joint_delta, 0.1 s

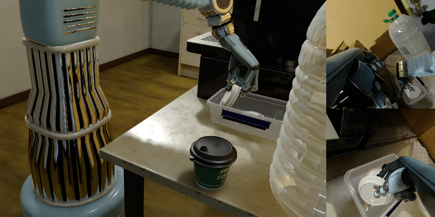R joints 87 27 -81 64 73 -56 33, 639 45 97, -34 -18 -92, 82 42 -38, 0, tips 16 80 126, 25 97 127, 7 96 127, -9 63 68, -20 61 59. L joints 102 56 -46 124 71 -108 82, 486 49 451, 0 0 -100, -100 0 0, 108, tips 16 -23 126, 25 -155 127, 6 -155 127, -11 -156 122, -28 -156 103. Torso joints 339. Camera 880 -752 410, -46 78 -43, 85 52 4

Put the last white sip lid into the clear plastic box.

R491495494493493515505499t500501500i500500500m500499500r500500500l501500500 L501500501500502499500500 T499
